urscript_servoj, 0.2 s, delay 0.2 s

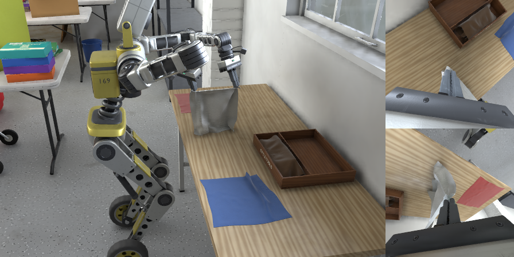R joints 123 38 -105 140 -90 61 -116, 315 -47 232, 30 30 -91, -65 76 3, 2. L joints 91 16 -79 86 82 -78 20, 512 -41 233, 26 -33 -91, -77 -64 1, 2. Torso joints 323. Base. Camera 54 -1626 866, 14 87 -47, 99 -16 0
servoj([2.1474, 0.6641, -1.8269, 2.4353, -1.5708, 1.0583, -2.0326]) # right
rq_move(251) # right
servoj([1.5891, 0.2797, -1.3788, 1.4971, 1.4360, -1.3590, 0.3424]) # left
rq_move(250) # left
set_torso([0.323])
set_base([0.000, 0.000, 0.0000])

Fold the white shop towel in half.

servoj([2.0818, 0.4938, -1.8737, 2.3911, -1.7105, 1.0155, -1.8725]) # right
rq_move(254) # right
servoj([1.5248, 0.3946, -1.3939, 1.5870, 1.3977, -1.3154, 0.3191]) # left
rq_move(255) # left
set_torso([0.321])
